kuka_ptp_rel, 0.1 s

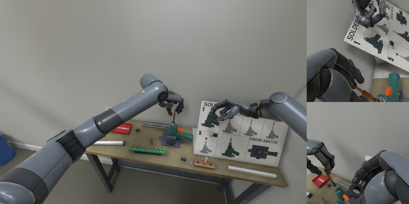R joints 38 59 -32 85 119 -56 6, 624 -184 264, -30 76 -58, 93 36 0, 23, tips 17 28 123, 25 67 124, 6 66 124, -14 43 56. L joints 49 30 -40 92 57 -65 -2, 643 3 239, 5 -7 -100, -58 81 -8, 23, tips 17 -27 124, 25 -66 125, 6 -67 125, -13 -40 67. Torso joints 702. Base. Camera 134 16 708, 76 14 -63, 18 -98 0

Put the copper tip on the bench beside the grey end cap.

R: PTP_REL {A1 -0.02, A2 0.07, A3 -0.02, A4 0.18, A5 -0.04, A6 0.09, A7 0.11}
R: GRIP(7.6)
L: PTP_REL {A1 -0.07, A2 0.08, A3 0.05, A4 0.14, A5 0.02, A6 -0.01, A7 0.01}
L: GRIP(23.3)
